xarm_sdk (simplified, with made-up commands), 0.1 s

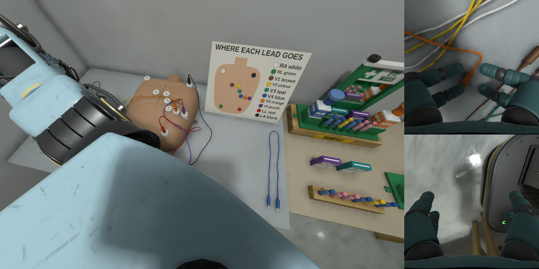R -52 -291 429, -5 0 -100, -5 100 0, 112, tips 19 -66 131, 19 66 131, -19 66 131, -19 -66 131. L 91 713 793, -4 -12 -99, -96 28 0, 20, tips 19 18 109, 19 -18 109, -19 -18 109, -19 18 110. Base. Head 40 62. Camera 99 44 1359, 36 30 -88, 64 -77 0
right.set_servo_cartesian([-52.1, -290.6, 429.2, 179.9, -2.7, -176.9])
right.set_gripper_position(850)
right.move_thumb(18.6, -66.0, 131.1)
right.move_index(18.6, 65.9, 131.1)
right.move_middle(-18.6, 65.8, 131.2)
right.move_ring(-18.6, -65.9, 131.1)
left.set_servo_cartesian([90.8, 712.9, 792.6, 179.9, -7.5, -106.3])
left.set_gripper_position(149)
left.move_thumb(18.6, 18.0, 108.6)
left.move_index(18.6, -17.8, 109.1)
left.move_middle(-18.6, -18.3, 109.2)
left.move_ring(-18.6, 18.3, 109.5)
base.move(0.0, 0.0, 0.0)
head.move(40.1, 62.0)

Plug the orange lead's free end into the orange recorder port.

right.set_servo_cartesian([-52.2, -290.5, 429.2, 179.9, -2.7, -176.9])
right.move_thumb(18.6, -65.8, 131.2)
right.move_index(18.6, 65.7, 131.2)
right.move_middle(-18.6, 65.7, 131.2)
right.move_ring(-18.6, -65.7, 131.2)
left.set_servo_cartesian([92.3, 712.5, 798.2, 180.1, -0.9, -106.3])
left.move_thumb(18.6, 18.0, 108.5)
left.move_index(18.6, -17.6, 109.0)
left.move_middle(-18.6, -18.7, 109.4)
left.move_ring(-18.6, 18.1, 108.9)
